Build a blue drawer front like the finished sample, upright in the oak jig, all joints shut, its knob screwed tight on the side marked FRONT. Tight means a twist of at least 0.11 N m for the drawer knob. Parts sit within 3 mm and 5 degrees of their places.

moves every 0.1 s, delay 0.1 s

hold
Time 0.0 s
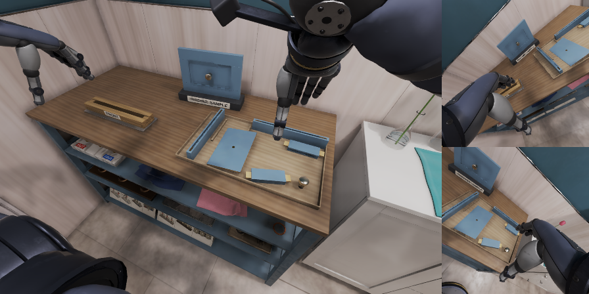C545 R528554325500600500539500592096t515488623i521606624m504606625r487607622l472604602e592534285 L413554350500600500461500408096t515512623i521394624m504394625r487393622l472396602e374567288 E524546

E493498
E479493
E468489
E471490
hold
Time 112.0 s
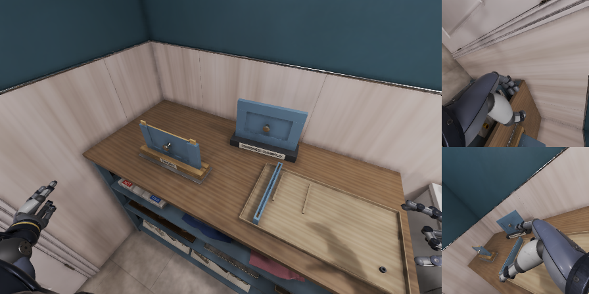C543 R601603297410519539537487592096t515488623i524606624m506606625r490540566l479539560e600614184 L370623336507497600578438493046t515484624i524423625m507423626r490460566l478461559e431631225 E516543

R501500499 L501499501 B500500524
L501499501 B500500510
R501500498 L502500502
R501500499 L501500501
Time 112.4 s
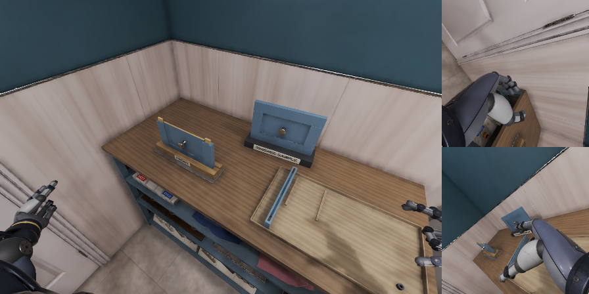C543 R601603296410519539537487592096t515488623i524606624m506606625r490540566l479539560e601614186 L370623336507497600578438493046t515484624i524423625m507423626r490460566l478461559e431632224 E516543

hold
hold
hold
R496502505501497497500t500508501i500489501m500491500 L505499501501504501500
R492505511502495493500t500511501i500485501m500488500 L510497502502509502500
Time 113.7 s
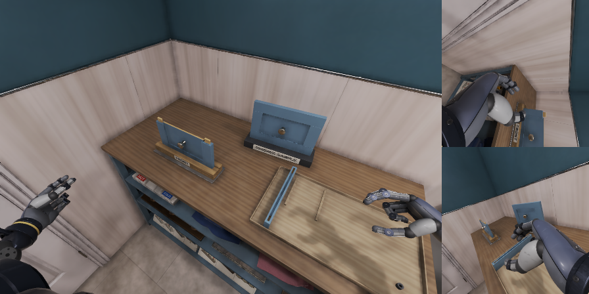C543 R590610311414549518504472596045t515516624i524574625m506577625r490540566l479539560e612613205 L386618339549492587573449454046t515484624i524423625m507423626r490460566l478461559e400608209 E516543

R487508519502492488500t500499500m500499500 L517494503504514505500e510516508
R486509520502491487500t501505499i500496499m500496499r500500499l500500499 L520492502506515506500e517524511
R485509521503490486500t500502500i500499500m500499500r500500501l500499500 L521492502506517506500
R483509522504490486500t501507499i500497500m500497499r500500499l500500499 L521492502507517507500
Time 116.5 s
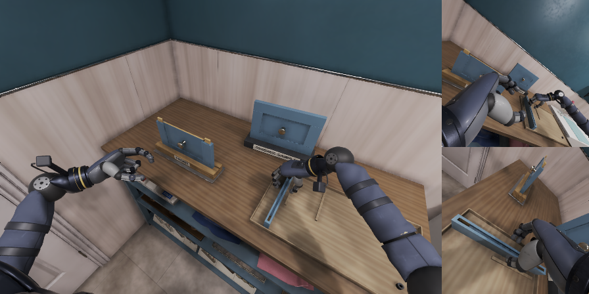C543 R556649357500600500416500555037t515521624i524573625m506573626r490540566l479539560e597607270 L446603340597519487484512402046t515484624i524423625m507423626r490460566l478461559e394619246 E516543

R500517500
R500510500
hold
hold
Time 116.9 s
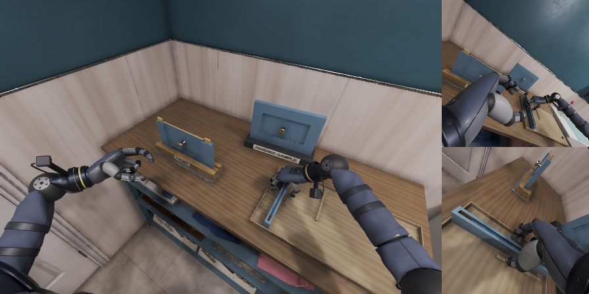C543 R556656356500600500416500554037t515521624i524573625m506573626r490540566l479539560e595609269 L446603340597519487484512402046t515484624i524423625m507423626r490460566l478461559e394619245 E516543

Rt500503500i500496500m500495499
Rt500504500i500495500
Ri500495500m500495500
Rt500503500i500495500m500496500
Rt500503500i500495500m500496500
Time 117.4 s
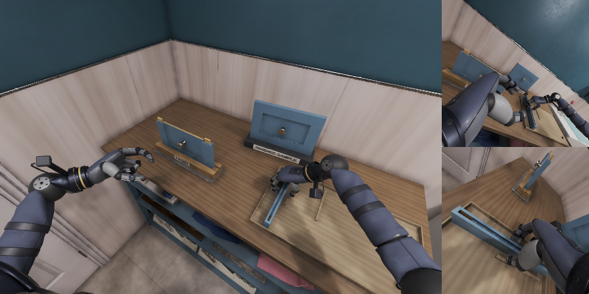C543 R556656357500600500416500554029t515524624i524569625m506568625r490540566l479539560e595609269 L446603340597519487484512402046t515484624i524423625m507423626r490460566l478461559e394619246 E516543

Rt500503500i500495500m500495500
Rt500503500i500495500m500496500
Rt500504500i500495500m500496500
Ri500495500m500495500
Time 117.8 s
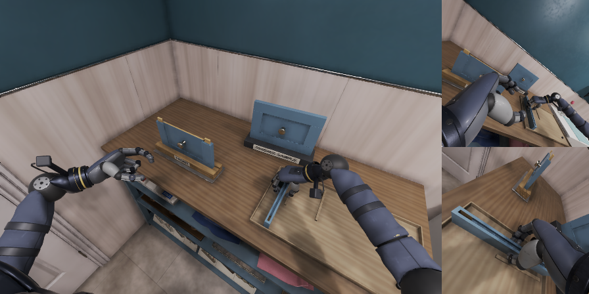C543 R556656357500600500416500554021t515527624i524563625m506563625r490540566l479539560e595609269 L446603340597519487484512402046t515484624i524423625m507423626r490460566l478461559e394619246 E516543

Rt500504500i500494500m500495500
Rt500502499i499498499m500499499
Rt501511497i499495498m500497498r500500498l500500498
Rt501518494i498493496m500494496r500500497l500500497
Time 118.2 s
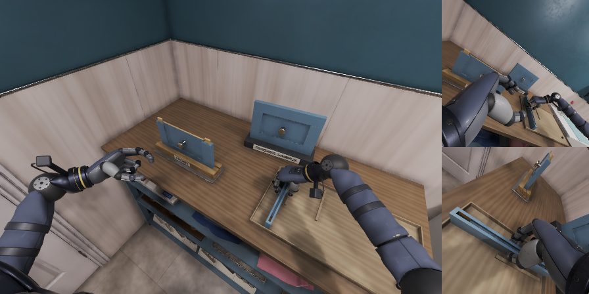C543 R556656357500600500416500554016t515528625i524559626m506560626r490540566l479539560e595609269 L446603340597519487484512402046t515484624i524423625m507423626r490460566l478461559e394619246 E516543

Rt502520494i498491497m500492497
R500498500i498489496m500491496r500500497l501500497
R500490500r500500497
R500479500m499491496l501501498
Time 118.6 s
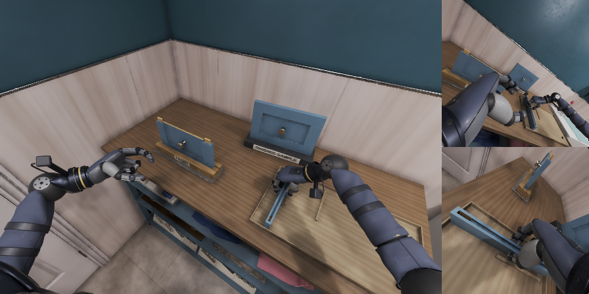C543 R556656357500600500416500554014t515531624i523560625m507560625r490540563l479539557e595609269 L446603340597519487484512402046t515484624i524423625m507423626r490460566l478461559e394619246 E516543

R500468500r500500497l500500498
R500461500
R500463500r500500497l500500498
R499471500
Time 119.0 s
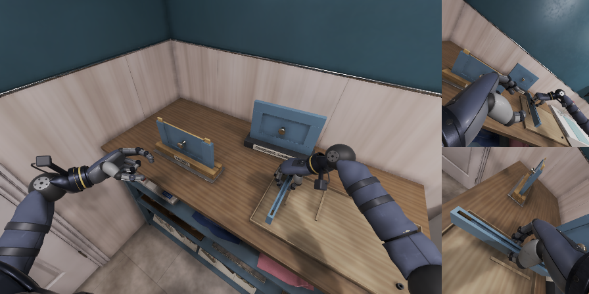C543 R556644357500600500416500554014t515531624i524560625m506560625r490540560l479539554e597606270 L446603340597519487484512402046t515484624i524423625m507423626r490460566l478461559e394619246 E516543

R500485500
R500495500r500501498l500501498
hold
hold
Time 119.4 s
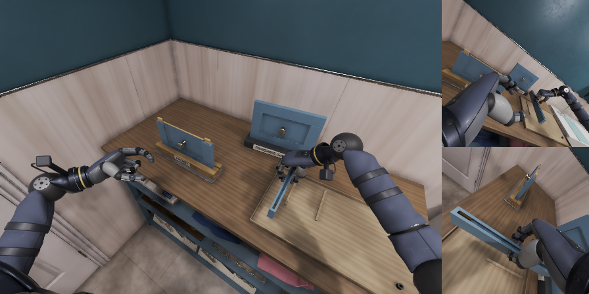C543 R556636357500600500416500554014t515531624i524560625m506560625r490541557l479540552e599603272 L446603340597519487484512402046t515484624i524423625m507423626r490460566l478461559e394619245 E516543

Rr499501499l500501499
R500499499500500501500 L502499500t500496500i500504500m500504500
R500495498500502504500 L510497501502501499500t500494499i500503500m500503499
R499491497500503508500r500502500 L521495503504502497500t500497500i500503500m500503500
R498487495499504512500 L534493504506503496500t500494499i500503499m500504499
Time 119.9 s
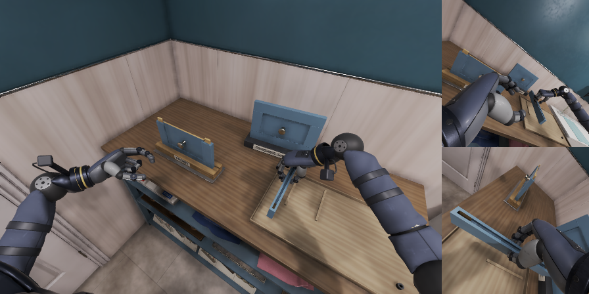C543 R556635356498600500416498555014t515531624i524560625m506560625r490542556l478542551e599604271 L448602340597519487484513402040t515481624i524426625m507425625r490460566l478461559e395619246 E516543

R498485493498506515500 L542491505507504495500t501487498i499507499m500507499r500499498l501499498
R497484493498506517500 L545490506508504494500t500501500i500500501m499500500r500500501l501500500
R496483493498506518500 L546490506508504494500i500498501m500498501r500500501
R496483493498506517500 L547490506508505494500
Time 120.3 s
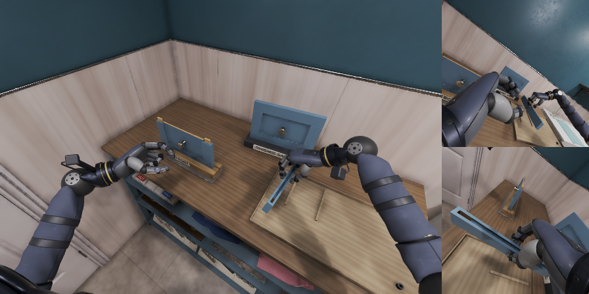C543 R554629354477597499423482561014t515531624i524560625m506560625r490543556l478542551e600607267 L465598342598513483480525405026t516472623i523431625m506430624r490460565l479461558e403625253 E516543

R496483492499506517500 L547490506508504494500
R496483492499506517500 L546490506508504494500
R496484492498506517500 L546490506508504494500
R496484493498506517500 L547490505508504494500
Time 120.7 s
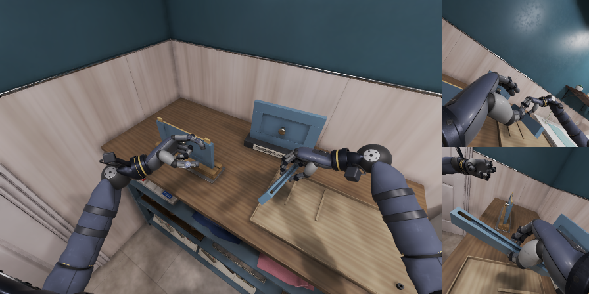C543 R551621350452588500436465569014t515531624i524560625m506560625r490543556l478542551e600611261 L485594345597507477476538411037t515480624i524427626m506427626r490460566l479461559e415631263 E516543

R496484493498506518500e498511485 L547492503507503495500
R496484492498506518500 L545495498505502497500
R496484492498507517500 L541497493502501498500
R494484491498506517500 L532498492501500499500
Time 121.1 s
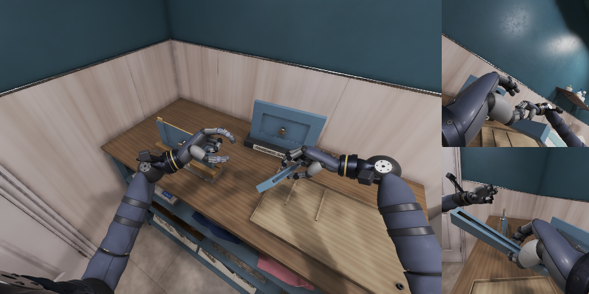C543 R549615348433575502451454574014t515531624i524560625m506560625r490543556l478542551e599616254 L503590346596502472475548416037t515480624i524427626m506427626r490460566l479461559e430634271 E516543

R494485491499506517500 L522499493
R495485492499506517500 L511500496
R495485492498506517500
R494485492498506518500 L500501500
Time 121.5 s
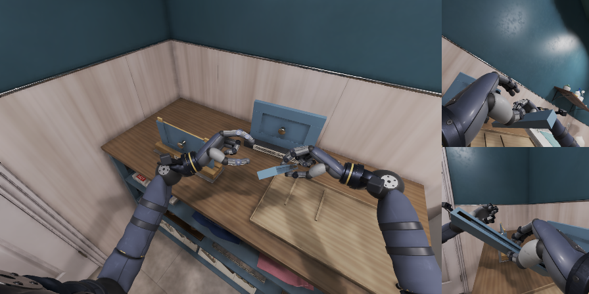C543 R546606344416553509474446580014t515531624i524560625m506560625r490543556l478542551e595622248 L516590343596502472475550417037t515480624i524427626m506427626r490460566l479461559e435635271 E516543

R494485492498506518500
R494485492498506517500
R494485492499506517500
R493485491499506517500
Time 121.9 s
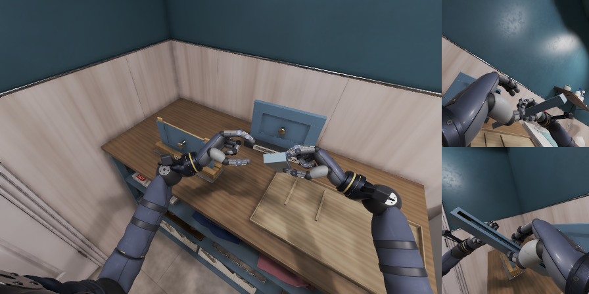C543 R543599341406530516497444583014t515531624i524560625m506560625r490543556l478542551e588628240 L516590343596502472475550417037t515480624i524427626m506427626r490460566l479461559e435635271 E516543

R493486492498506517500
R490487494498505515500
R486489497499504513500
R481493501500503508500
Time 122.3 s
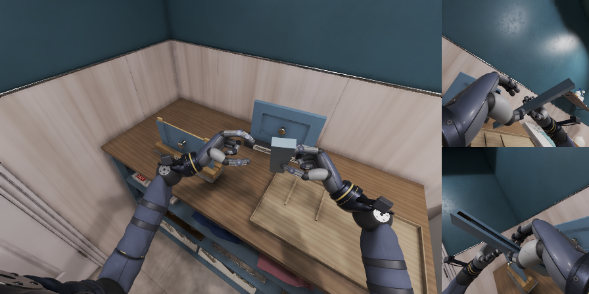C543 R540592338403507524517448584014t515531624i524560625m506560625r490543556l478542551e579633234 L516590343596502472475550417037t515480624i524427626m506427626r490460566l479461559e435635271 E516543

R479497504e495501501
R487499503
hold
R500500499t501518494i499490497
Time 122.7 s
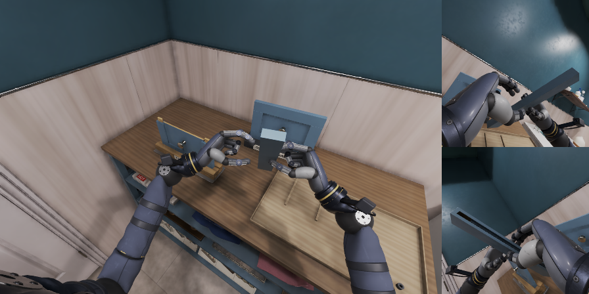C543 R533590339404500526523450583014t515531624i524560625m506560625r490543556l478542551e576634233 L516590343596502472475550417037t515480624i524427626m506427626r490460566l479461559e436635271 E516543

hold
hold
hold
hold
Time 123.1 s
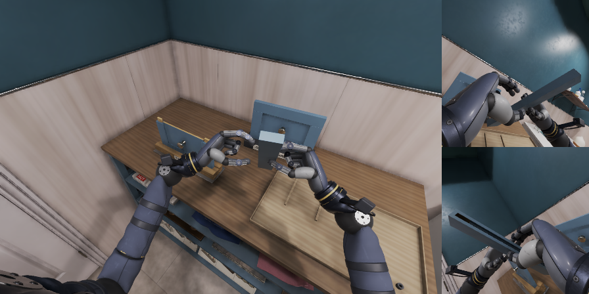C543 R533590339404500527523450583013t515531624i524559626m506560625r490543556l478542551e576634233 L516590343596502472475550417037t515480624i524427626m506427626r490460566l479461559e435635271 E516543

R500500500
hold
R499500500 L499500499
hold
Rt503519494
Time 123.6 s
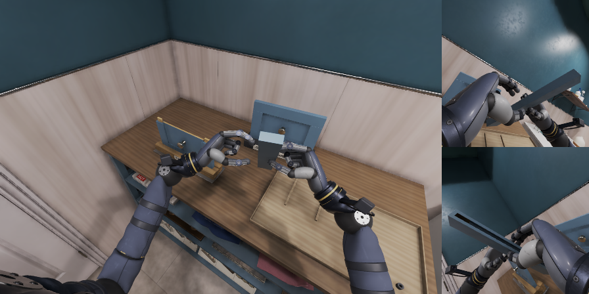C543 R533590339404500527523450583013t515531624i524559626m506560625r490543556l478542551e575634233 L516590343596502472475550417037t515480624i524427626m506427626r490460566l479461559e435635271 E516543

L504500499501501499500e499499502
L512501497502501497500e501499502
L517501495502501496500e502500502
L519501494e499499504
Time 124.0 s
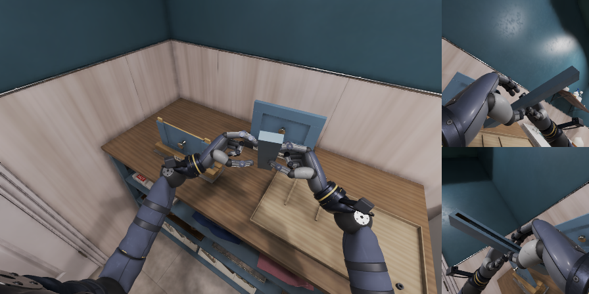C543 R533590339404500527523450583014t515531624i524559626m506560625r490543556l478542551e575634233 L519590342596500471475552418037t515480624i524427626m506427626r490460566l479461559e435634271 E516543

L515500495e496498505
Le497499503
hold
hold
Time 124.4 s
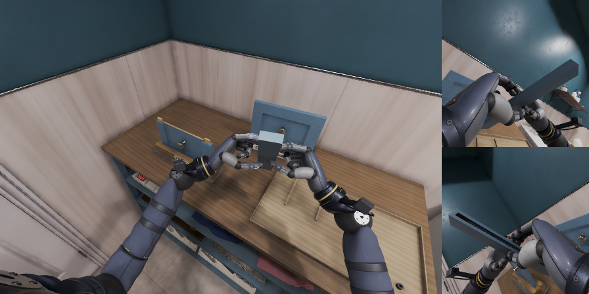C543 R533590339404500527523450583014t515531624i524559626m506560625r490543556l478542551e575634233 L524590341596499471476553419037t515480624i524427626m506427626r490460566l479461559e435634273 E516543

L500500500t500495501i500506500m500506500
hold
Lt500495500i500506500m500506500
Lt500494500i500506500m500506500
Lt500494500i500506500m500506500
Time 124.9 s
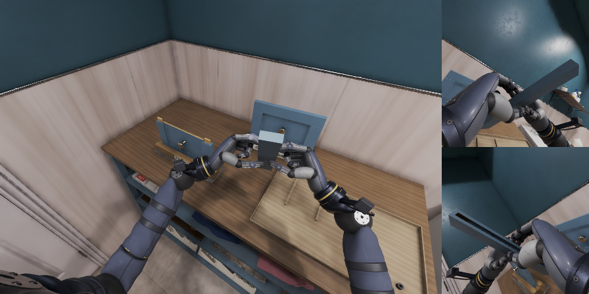C543 R533590339404500527523450583014t515531624i524559626m506560625r490543556l478542551e575634234 L524590341596499471476553419027t515475625i524433626m506433626r490460566l479461559e435634273 E516543

Li500506500m500506500
Lt500495500i500506500m500506500
Lt500494499i500501499m500501499
Lt500494498i499504498m500503498
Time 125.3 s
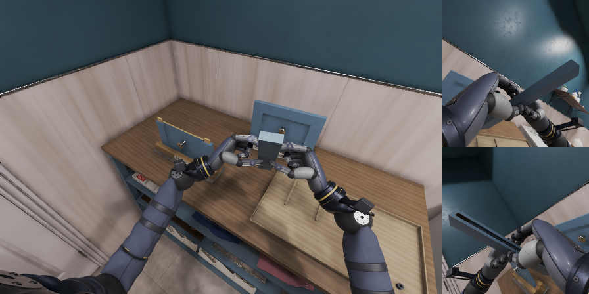C543 R533590339404500526523450583014t515531624i524559626m506560625r490543556l478542551e575634233 L524590341596499471476553418017t515470625i524438626m507438626r490460566l479461559e435634273 E516543

Lt501487495i499507497m499507496r500500498l500499498
Lt502481493i498511496m499511495r500500497l500500497
Lt502480493i498511496
Lr500500497l501500498
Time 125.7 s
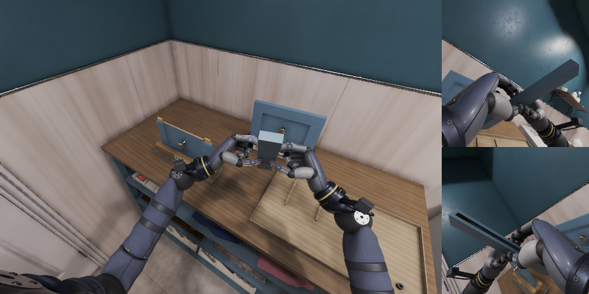C543 R532590339404500526523450583014t515531624i524559626m506560625r490543556l478542551e575634233 L524590341596499471476553418014t515468624i524439625m506439625r490460564l479461557e435634273 E516543

Rt502510497i499495498m500496498 Lr500500497l501499498
Rt499500500i500499500m500499500 Li499511497l501499498
Rt500499500i500502500m500502500 Lr500500497l500500498
Rt500498500i500503500m500503500
Rt501497500i500504500m500504500 Lr500499497l500500498
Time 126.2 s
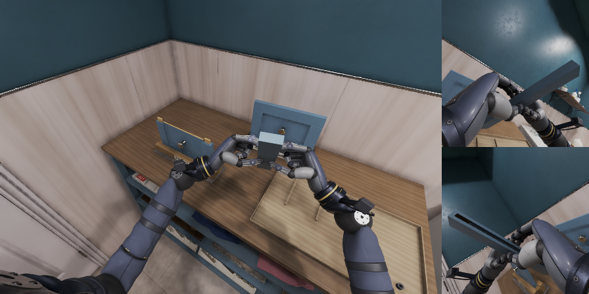C543 R533590339404500527523450583017t515528624i524560626m506561625r490543556l478542551e575634233 L524590341596499471476553418014t515468624i524440625m506439625r490460560l479460554e435634273 E516543

Rt501495500i500509500m500507500r500499502l500499501
Rt500495500i500507500r500498505l501498505
Rt500498500r500499504l500499504 Lr499499498l500499499
Rt500501500i499501500r500497504l501498504
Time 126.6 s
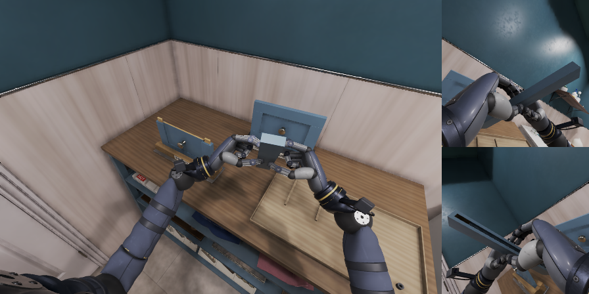C543 R533590339404500527523450583030t515523624i524568626m506568625r490542559l479540554e575634234 L524591341596499471476553418014t515468624i524440625m506439625r490459558l479460552e435634273 E516543

Rr500498504l500499504
R507500498t500498500i499503500m500504500l501499504 Lr500498499l500499499
R519500494l500501503
R532501489499500500500i500503500r500500502l500500501
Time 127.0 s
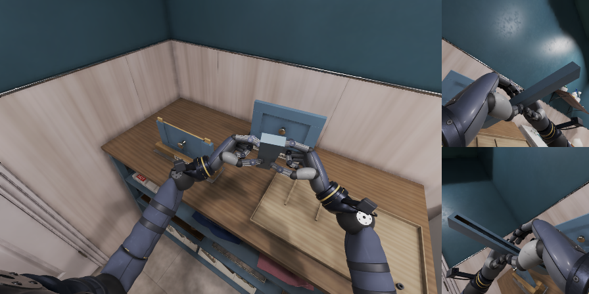C543 R534590339404500527523450583030t515524624i523569626m506569625r490540564l479539558e576634233 L524590341596499471476553418014t515468624i524440625m506439625r490458556l478459551e435634273 E516543

R542502484498501500500l500500501
R546503478496502500500 L498498501501500502500
R545506472493503499500r500501501 L493497506502499506500
R543508469491503499500 L487495511502498511500
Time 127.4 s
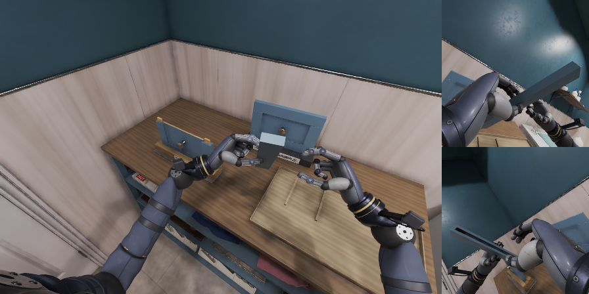C543 R553591331404502529525454585035t515522624i523572626m506572625r490540566l478539560e583632225 L523590342596501471475553419014t515468624i524440625m506439625r490457556l478458551e434634273 E516543

R541509468490504499500 L482493514503497515500
R541509468490504499500 L479492517503497517500
R542509468490503499500 L478492518503497518500
R543509468490504499500e517480463 L479492518504497519500
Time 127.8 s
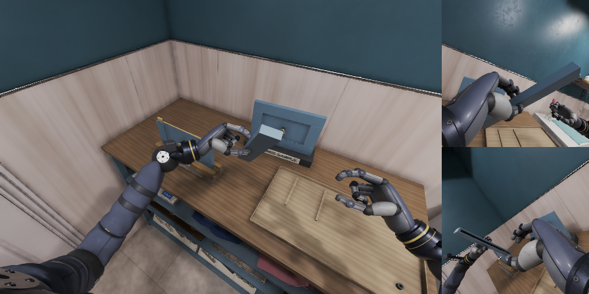C543 R572596317406508534529467590036t515521624i523572626m506572625r490540566l478539560e593627208 L516588348594524475466549420014t515468624i524440625m506439625r490457556l478458551e420626284 E516543

R543510468490504499500 L478493519504497519500
R542509469490504499500 L477493520503497518500
R541509470490504499500 L476494521503497518500
R536508473491503500500 L475495522504497518500
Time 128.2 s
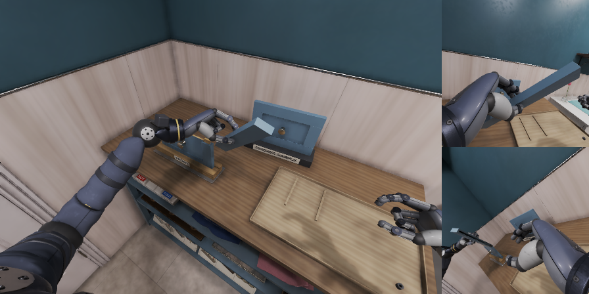C543 R588600305409515538534478591036t515521624i523572626m506572625r490540566l478539560e599619193 L507587356586547480458543420014t515468624i524440625m506439625r490457556l478458551e408614295 E516543

R528507479493502500500 L474495523504497518500
R518504487496501500500 L474496524503498519500
R508502495 L474497525503497519500
L473498526503497518500
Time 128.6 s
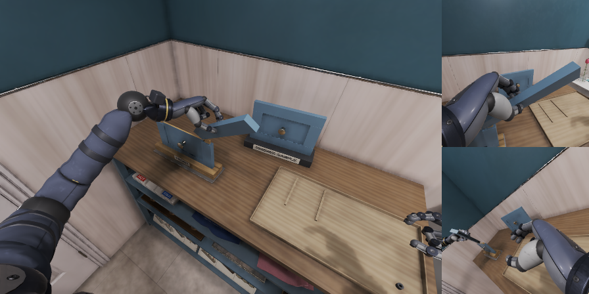C543 R601602296410519539538488592036t515521624i523572626m506572625r490540566l478539560e601614185 L494586368567573487449533420014t515468624i524440626m506439625r490457556l478458551e402601303 E516543

L473500527503497518500
L473501528503497519500
L473503529503497519500
L473505530503498519500
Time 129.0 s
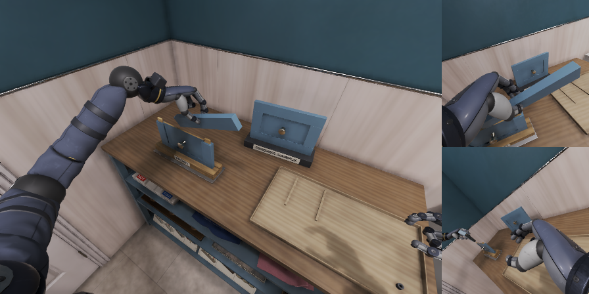C543 R601602296410519539537488592036t515521624i523572626m506572625r490540566l478539560e601614185 L483587378548587492445523419014t515468624i524440626m506439625r490457556l478458551e401591310 E516543

L474508532503498519500
L474511535503497519500
L473514538503497518500
L475518536503497517500
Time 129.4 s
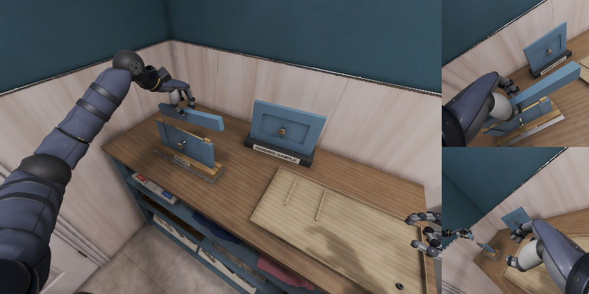C543 R601603296410519539537488592036t515521624i523572626m506572625r490540566l478539560e601614185 L468592394519598497444508418014t515468624i524440626m506439625r490457556l478458551e404583316 E516543

L479523530502498515500
L486526520502498510500
L494526509501499505500
L499520502t504480494i498511496m500509497
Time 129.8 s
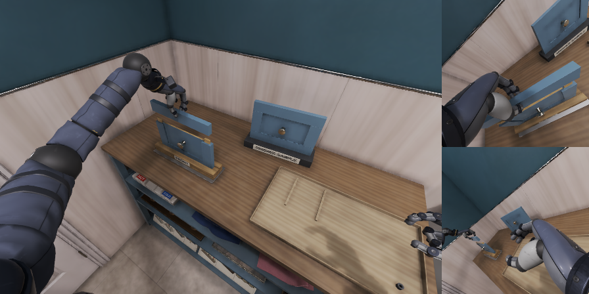C543 R601603296410519539537488592036t515521624i523572626m506572625r490540566l478539560e601614185 L459601405501600499445500416014t515468624i524440626m506439625r490457556l478458551e409580321 E516543

hold
L501501499
L501499499501500500500
hold
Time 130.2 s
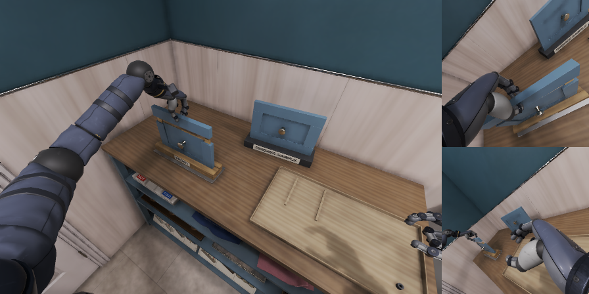C543 R601603296410519539537488592036t515521624i523572626m506572625r490540566l478539560e601614185 L459606406500600500445499416014t516468625i524440626m507440626r490457556l478458551e410582320 E516543

hold
L501503501500500501500
L502508501
L502508501500501501500
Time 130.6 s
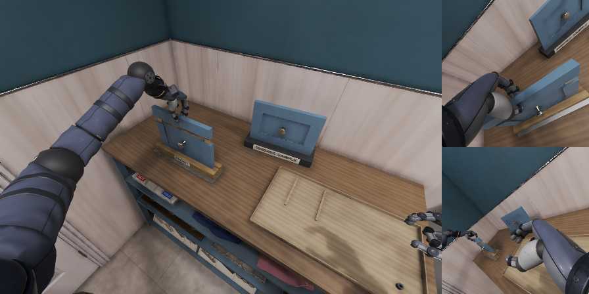C543 R601602296410519539537488592036t515521624i523572626m506572625r490540566l478539560e601614185 L459607406499600500445499416014t516468625i524440626m507440626r490457556l478458551e410582320 E516543

L501507500
L500506500
L500506499
L500505499
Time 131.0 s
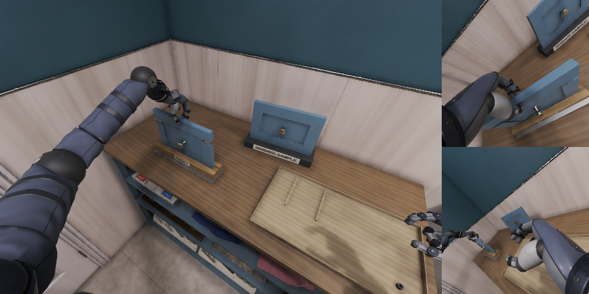C543 R601603296410519539537488592036t515521624i523572626m506572625r490540566l478539560e601614185 L460610406498600500445499417014t516468625i524440626m507440626r490457556l478458551e410583320 E516543

L500505500
hold
hold
hold
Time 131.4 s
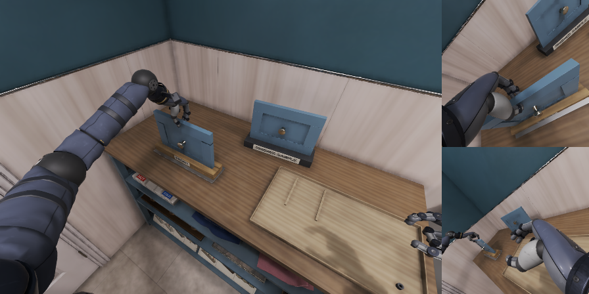C543 R601603296410519539537488592036t515521624i523572626m506572625r490540566l478539560e601614185 L460612406498600500445499417014t516468625i524440626m507440626r490457556l478458551e410584319 E516543

hold
hold
L500499499t502480493m499509496
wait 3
L500501500
L501504501
L501506501
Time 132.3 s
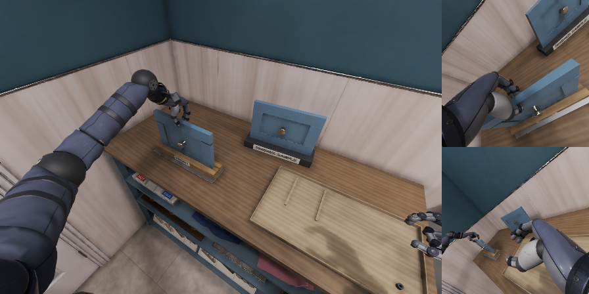C543 R601603296410519539537488592036t515521624i523572626m506572625r490540566l478539560e601614185 L460612406498600500445499417014t516468624i524440626m507440626r490457556l478458551e410585319 E516543

L501505501
hold
L500502500
hold
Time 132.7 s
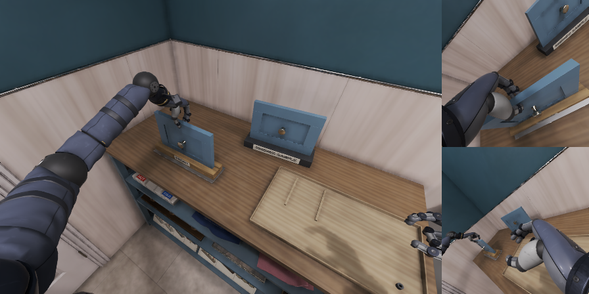C543 R601603296410519539537488592036t515521624i523572626m506572625r490540566l478539560e601614186 L460614407498600500445499417014t516468624i524440625m507440626r490457556l478458551e411585320 E516543

hold
L500501500
L500500500t501485495i498508497m499507497
Lt500495499i499503499m500502499
L500500500t500501500i500499500m500499500
Lt500502500i500498500m500498500
Lt500503500i500497500m500497500
Lt500504500i500496500m500496500
Lt500507500i500492500m500492500r500502504l500502504
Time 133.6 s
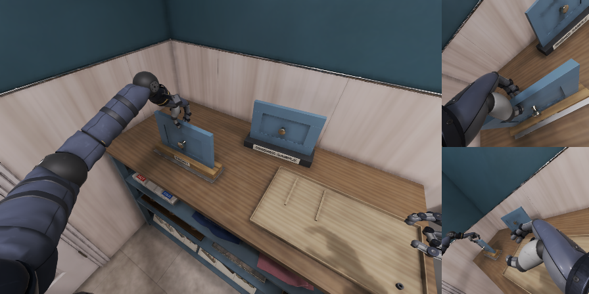C543 R601603296410519539537488592036t515521624i523572626m506572625r490540566l478539560e601614185 L460614407498600500445499417019t516471625i524437626m507437626r490457556l478458551e411585320 E516543

Lt500505500r500501504l500501503
Lr500502507l501502506
hold
L500498500t500502500i500498500m500497500r500500503l500500503
